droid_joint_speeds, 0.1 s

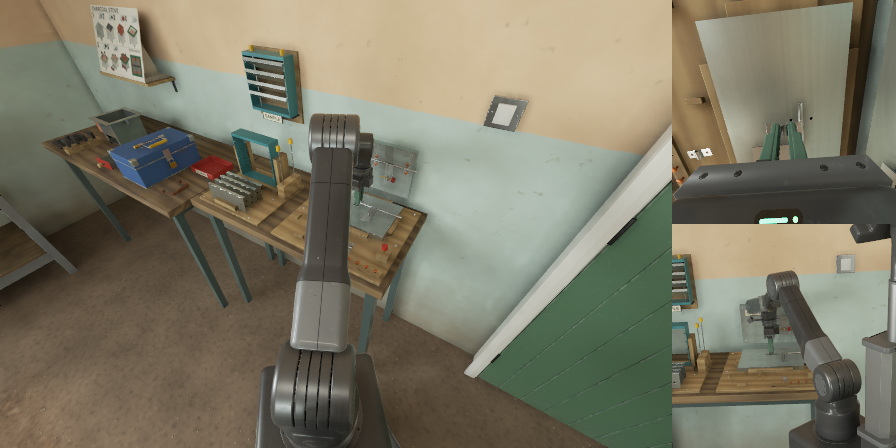R joints 12 66 44 0 71 -63, 727 -206 62, -1 0 -100, 77 -63 -1, 11. Torso joints 482. Base. Camera -84 -12 698, 73 -10 -68, -13 -99 0

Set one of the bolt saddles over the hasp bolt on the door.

[0.04, 0.21, -0.37, 0.02, 0.12, -0.11, 1.00, 0.000, 0.000, 0.000, 0.00]
